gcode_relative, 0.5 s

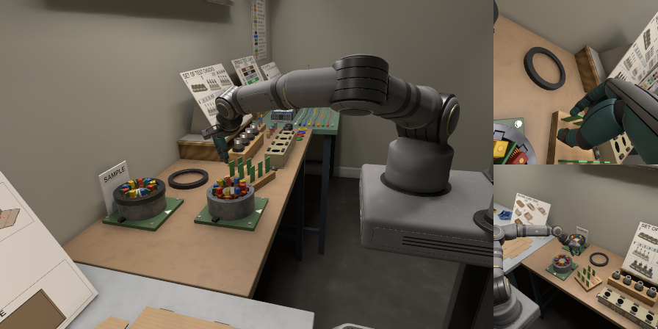R 561 -29 952, -4 -12 -99, 68 -73 6, 13, tips 13 22 104, 13 58 105, 6 36 61. Base. Camera 222 745 1274, 30 -87 -38, -95 -31 -5

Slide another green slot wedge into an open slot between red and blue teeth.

G91 G1 X-1.4 Y-105.6 Z-8.0 A14.7 B-10.5 C14.7 S12.7
